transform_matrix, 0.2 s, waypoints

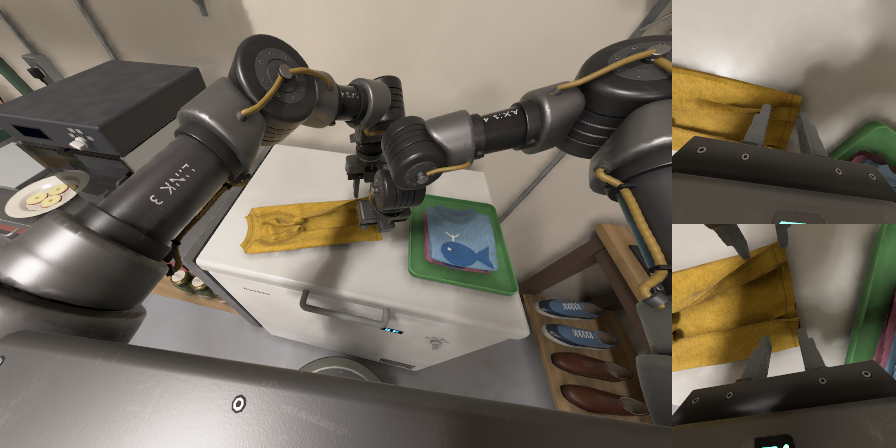R 500 -42 52, 33 9 -94, 26 -96 0, 37. L 619 -10 52, 0 0 -100, 27 -96 0, 37. Base. Camera 125 13 523, 61 8 -79, 13 -99 0
right matrix: 0.907 0.264 0.330 0.500 0.248 -0.965 0.088 -0.042 0.341 0.002 -0.940 0.052; gripper: 0.037
left matrix: 0.964 0.267 -0.003 0.619 0.267 -0.964 -0.003 -0.010 -0.004 0.002 -1.000 0.052; gripper: 0.037
base: 0.000 0.000 0.000

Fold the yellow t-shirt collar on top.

right matrix: 0.907 0.263 0.330 0.501 0.247 -0.965 0.090 -0.045 0.342 0.000 -0.940 0.051
left matrix: 0.964 0.266 -0.003 0.618 0.266 -0.964 0.002 -0.013 -0.003 -0.003 -1.000 0.052
